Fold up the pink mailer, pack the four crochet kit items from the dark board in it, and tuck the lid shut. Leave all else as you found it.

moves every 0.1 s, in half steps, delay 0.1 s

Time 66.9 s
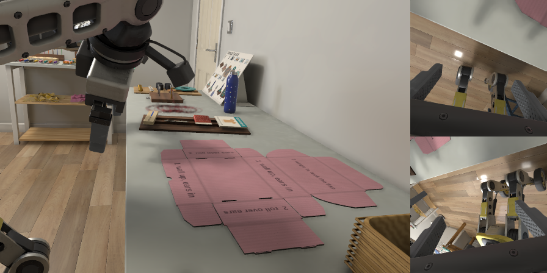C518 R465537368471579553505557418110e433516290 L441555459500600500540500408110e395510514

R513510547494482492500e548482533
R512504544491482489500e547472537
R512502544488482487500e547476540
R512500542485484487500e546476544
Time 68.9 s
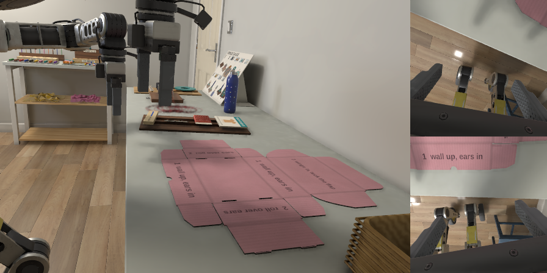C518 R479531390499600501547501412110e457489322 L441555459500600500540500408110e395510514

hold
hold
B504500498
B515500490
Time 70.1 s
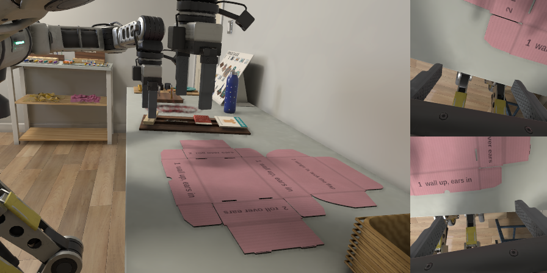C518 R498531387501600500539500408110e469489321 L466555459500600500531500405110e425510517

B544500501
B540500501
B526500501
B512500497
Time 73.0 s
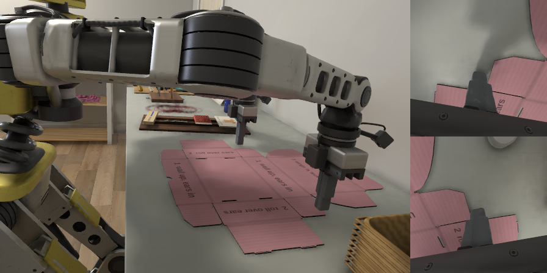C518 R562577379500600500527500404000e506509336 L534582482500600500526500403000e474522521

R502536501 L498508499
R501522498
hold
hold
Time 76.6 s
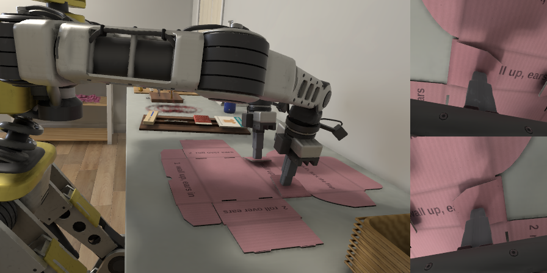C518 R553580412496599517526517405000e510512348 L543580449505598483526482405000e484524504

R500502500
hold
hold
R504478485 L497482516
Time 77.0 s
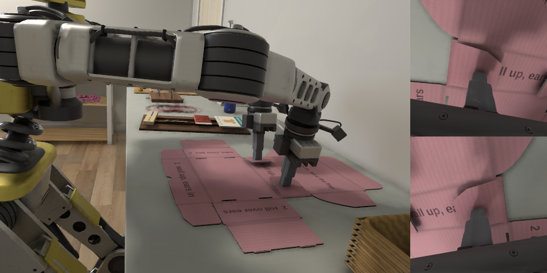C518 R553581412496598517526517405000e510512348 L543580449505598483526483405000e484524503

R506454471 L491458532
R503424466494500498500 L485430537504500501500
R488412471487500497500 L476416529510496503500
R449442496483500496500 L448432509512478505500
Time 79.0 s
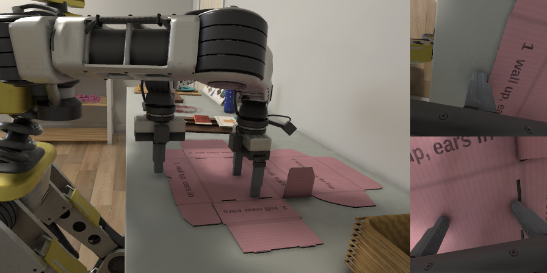C518 R530583412501600500526500403099e509507346 L479582419500600500597500526000e488525491

hold
L504504501
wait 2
R495530496499498502500 L515502504
R493530496499494502500 L526502506
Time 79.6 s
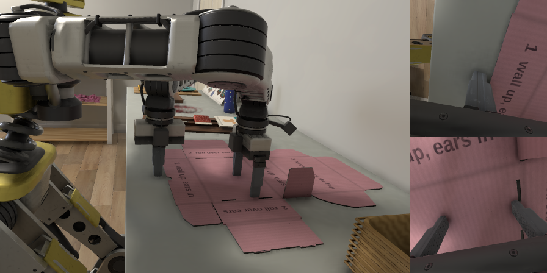C518 R530583412501600500526500403099e509507346 L478584419500600500597500526000e488526491

R491530495 L530502507
L526502506501498498500
L522498505503498490500
L522492505505498481500
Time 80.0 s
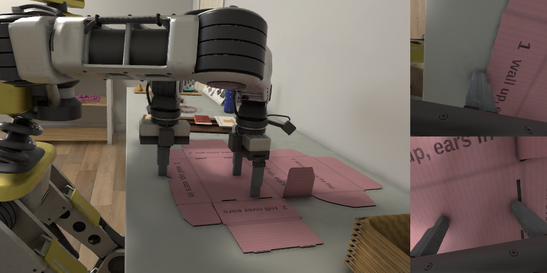C518 R530583412502600501526500404099e509507346 L481584420499600500597501526000e488526492

L520482504506500471500
L523474507504500461500
L526466509498500459500
L534460513490502463500
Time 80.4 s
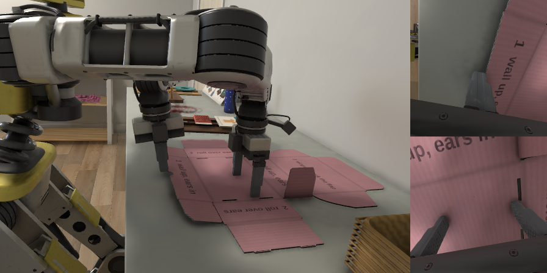C518 R530583412502600501527500404099e509507346 L482580420519598502595481525000e489522489

L544454516479506472500
L553454521469508481500
L566464524462508492500
L575480529464508499500
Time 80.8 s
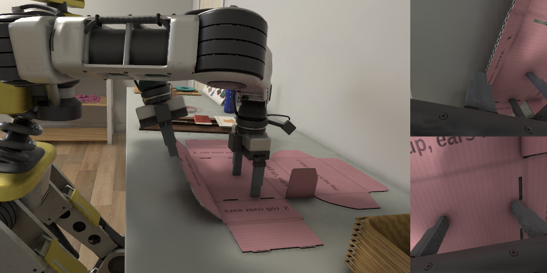C518 R530583412502600501527500404099e509507346 L489570423533593483593471524000e487517500

L580498526467508499500
L574508515471506497500
L563516512478504495500e468518538
L552526513485504496500e475518526
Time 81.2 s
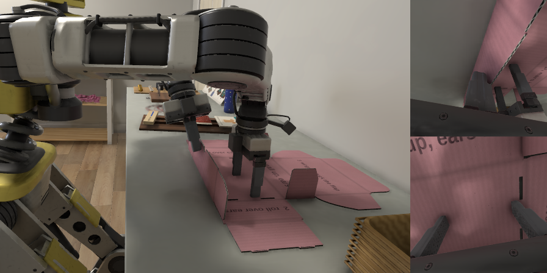C518 R530583412502600501527500404099e509507346 L503570427532586460594476525000e476522519

L538528511493502496500
L524526509
L513518506
hold
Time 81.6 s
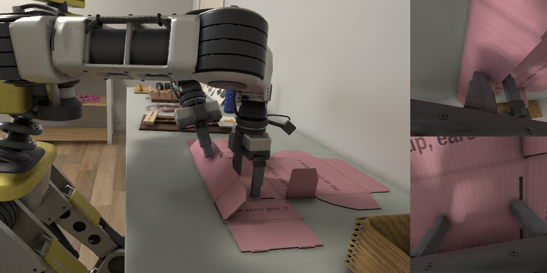C518 R530583412502600501527500404099e509507346 L509573428534583455594475525000e472525523

L503508503
L503508503
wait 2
L471502515513508516500
L444498529525520529500
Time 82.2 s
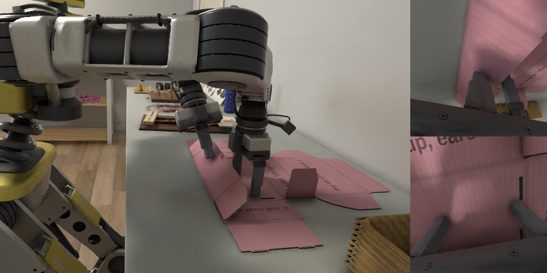C518 R530583412502600501527500404099e509507346 L509574429533583456594476524000e472525523

L434496538535538527500
L437500547539558519500
L441506552542572512500
L449510554540580508500
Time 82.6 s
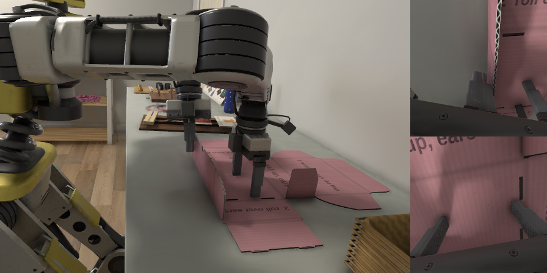C518 R530583412502600500527500404099e509507346 L495574437507596473599490488000e474518522

L459512557534584503500
L471516559525586498500
L481520560517588496500e483492523
L492522559510590495500e474494533
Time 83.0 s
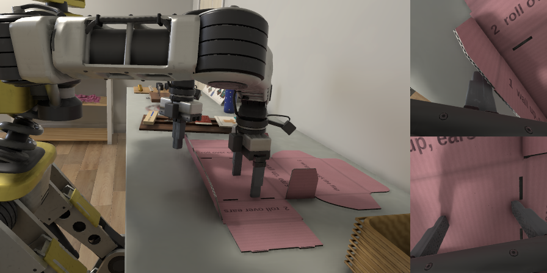C518 R530583412502600501527500404099e509507346 L487577449497600495573498431000e474514522

L498522556505584494500e468496535
L497520547504572495500
L497512529503544497500
hold
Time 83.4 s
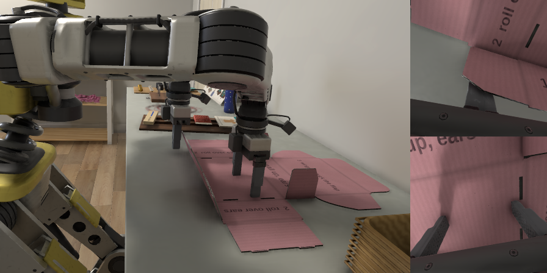C518 R530583412502600501527500404099e509507346 L485581460500600500525500403000e468513528

L502502501
hold
L504502501500500500500
R493530496 L515502504501500496500
L532502509502500491500
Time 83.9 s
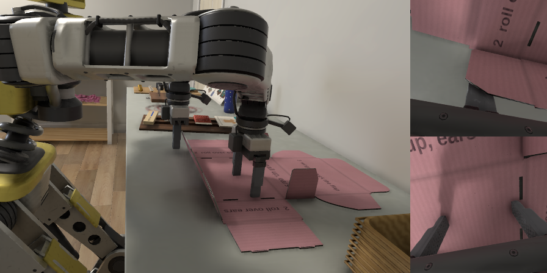C518 R530583412502600500527500404099e509507346 L486581461501600500522500402000e467513529

L562502513500500487500
L586502513499500489500
L588498495497500495500
L574492474495500503500
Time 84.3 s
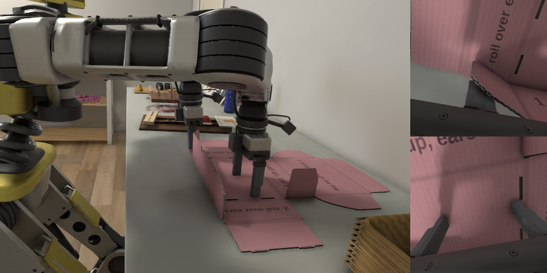C518 R530583412502600500527500404099e509507346 L499581463509600500522498402000e467513529

R495530496 L554484454492500509500
L536482439491500514500
R497530497 L521494434492500509500
L513510438495500503500
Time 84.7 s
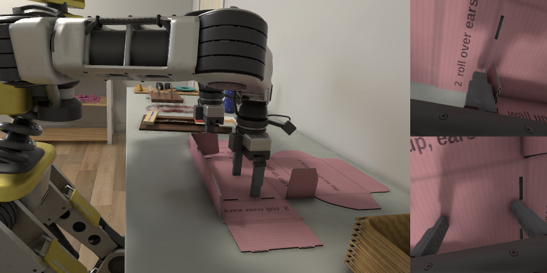C518 R530583412501600500527500404099e509507346 L509578453502600494522494403000e475513521

L501518446496500499500e521508468
L492518454496500499500e516502474
L486516464496500499500e511506481
L485512477
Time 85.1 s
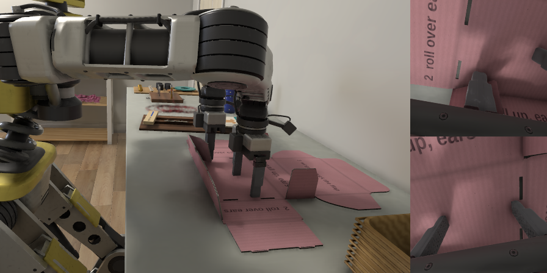C518 R530583412501600500527500404099e509507346 L509581442502600492522491403000e481514513

L492508488
hold
L500502500
hold
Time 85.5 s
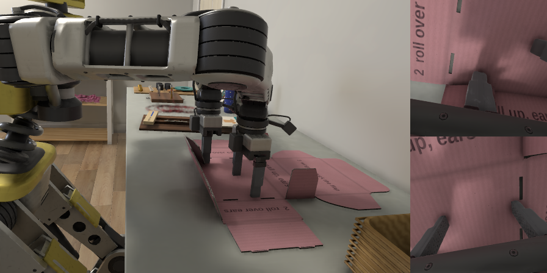C518 R530583412501600500527500404099e509507346 L507582439502600491522490403000e481516511

L502502501
hold
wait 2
L503504500
L504504501
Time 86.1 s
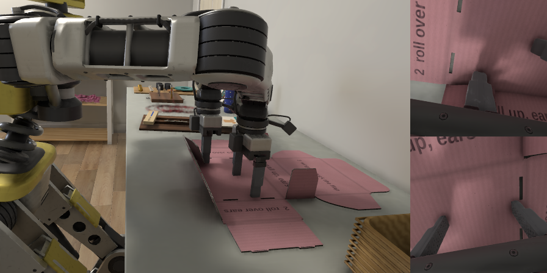C518 R530583412501600500527500404099e509507346 L507582439502600491522490403000e481516511

hold
hold
hold
L528500510497500500500
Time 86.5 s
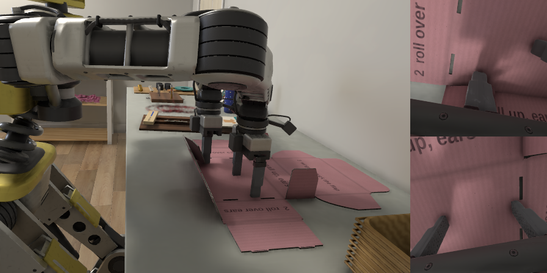C518 R530583412501600500527500404099e509507346 L507582439502600491522490403000e481516511

L554496520496500499500
L570492522496500499500
R497524497499498502500 L570492520496500499500
R503492497499504502500 L553492505502500501500
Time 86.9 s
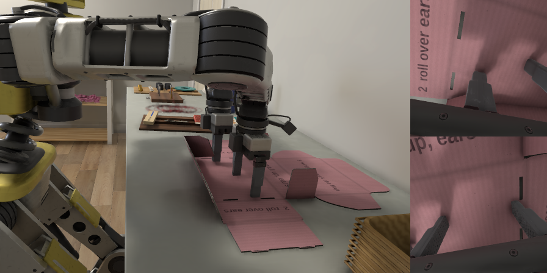C518 R530583412501600500527500404099e509507346 L516581443503599488522488403000e481516512

R505452494499510502500 L533494489507500501540
R492406478500510500500 L516492474512500502540
R467390459500504500460e473440446 L506496471513500503540
R445412435500502500460e461450425 L503502471512500502540
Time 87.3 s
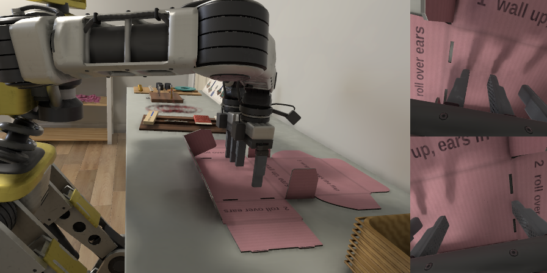C518 R530573410500600500522500403100e508502343 L524579441502600492522492403040e484515506

R432440416500500500460e448470404 L502508476512500502540
R425470403500500500460e439492399 L500520484507500501519
R422492397499500502460e428510393 L497532495
R422512397500500503469e419526398 L496538502
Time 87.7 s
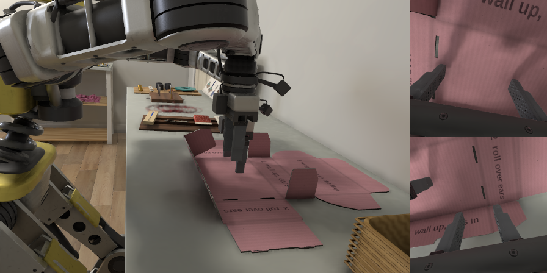C518 R517559394501600500522500402030e497495325 L525581436500600500522500402099e488515497

R428528405e415534408 L494534500
R453558437 L494536500
R482586472
R498594493
